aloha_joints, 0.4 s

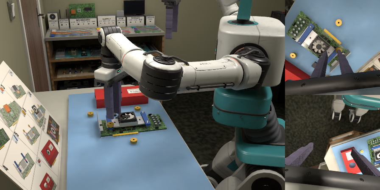R joints 145 38 -106 106 -44 98 -115, 339 -155 1126, 0 0 -100, 0 100 0, 128. L joints 101 51 -92 103 -82 95 -141, 457 248 933, 1 0 -100, 22 97 0, 32. Torso joints 297. Base. Camera 137 1061 1393, 24 -88 -41, -97 -26 0
[1.765, 0.893, -1.600, 1.793, -1.429, 1.658, -2.463, 0.25, 2.538, 0.661, -1.856, 1.845, -0.766, 1.709, -2.012, 1.00, 0.297, 0.000, 0.000, 0.000]

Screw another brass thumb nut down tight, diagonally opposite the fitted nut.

[1.798, 0.735, -1.638, 1.828, -1.385, 1.614, -1.476, 0.25, 2.537, 0.661, -1.856, 1.846, -0.767, 1.707, -2.012, 1.00, 0.297, 0.000, 0.000, 0.000]
